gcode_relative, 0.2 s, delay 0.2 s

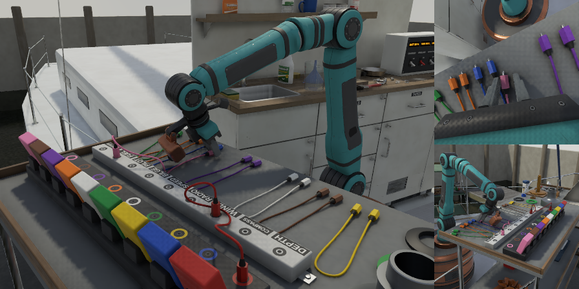R 509 -332 23, -48 12 -87, 47 87 -14, 29. Camera 1389 131 436, -83 -42 -37, -46 89 0

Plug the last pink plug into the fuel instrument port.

G91 G1 X0.6 Y-0.5 Z-0.4 A0.0 B0.0 C0.0 S28.5
